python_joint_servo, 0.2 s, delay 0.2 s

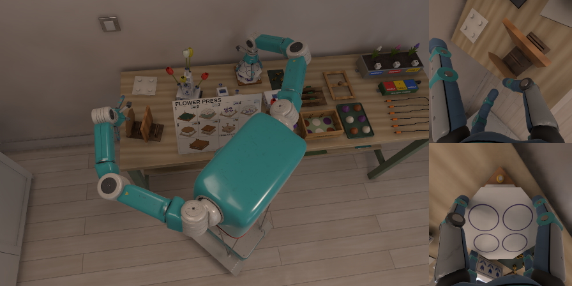R joints 62 87 -88 74 105 -65 127, 416 -618 68, -2 -2 -100, -65 -76 3, 126, tips 0 -72 123, 72 0 123, 0 73 123, -72 0 123. L joints 76 37 -56 66 -93 70 -107, 631 119 202, 27 -42 -87, -84 -54 0, 15, tips 0 14 123, 96 0 108, 0 -14 123, -96 0 108. Torso joints 510. Base. Camera -118 429 1390, 26 -37 -89, -77 -64 4
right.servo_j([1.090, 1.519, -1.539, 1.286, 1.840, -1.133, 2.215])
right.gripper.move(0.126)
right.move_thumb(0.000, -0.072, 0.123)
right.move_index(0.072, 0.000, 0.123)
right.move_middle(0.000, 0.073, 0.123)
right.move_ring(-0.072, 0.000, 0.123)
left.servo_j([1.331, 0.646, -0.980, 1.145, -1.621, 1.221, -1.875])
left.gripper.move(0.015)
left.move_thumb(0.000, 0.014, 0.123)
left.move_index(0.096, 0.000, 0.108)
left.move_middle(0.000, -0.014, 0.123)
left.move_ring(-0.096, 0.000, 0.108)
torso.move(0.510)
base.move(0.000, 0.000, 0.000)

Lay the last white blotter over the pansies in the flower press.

right.servo_j([1.057, 1.484, -1.540, 1.257, 1.838, -1.098, 2.211])
right.gripper.move(0.116)
right.move_thumb(0.000, -0.067, 0.125)
right.move_index(0.060, -0.002, 0.126)
right.move_middle(0.001, 0.066, 0.126)
right.move_ring(-0.060, -0.002, 0.126)
left.servo_j([1.311, 0.566, -1.006, 1.049, -1.645, 1.164, -1.914])
left.move_thumb(0.000, 0.013, 0.123)
left.move_index(0.096, 0.000, 0.109)
left.move_ring(-0.096, 0.000, 0.109)
base.move(0.000, 0.000, -0.001)
